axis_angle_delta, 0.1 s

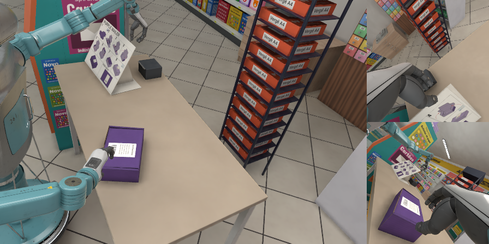R 514 -246 170, 18 50 -85, 28 80 53, 50, tips 15 14 125, 21 79 125, 4 79 126. L 588 510 294, -30 -17 -94, -84 -43 34, 26, tips 15 -26 124, 21 -67 125, 4 -67 126. Base. Camera 632 -857 897, 16 75 -64, 99 -10 13

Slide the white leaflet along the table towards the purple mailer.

right position: 0.0 0.0 0.0; thumb: 0.0 0.0 0.0; index: 0.0 0.0 0.0; middle: 0.0 0.0 0.0
left position: -0.3 0.7 -0.1; rotation: 0.42 0.26 0.87 1.1; gripper: 2.6; thumb: 0.0 0.0 0.0; index: 0.0 0.0 0.0; middle: 0.0 0.0 0.0
base: 0.0 0.0 0.0
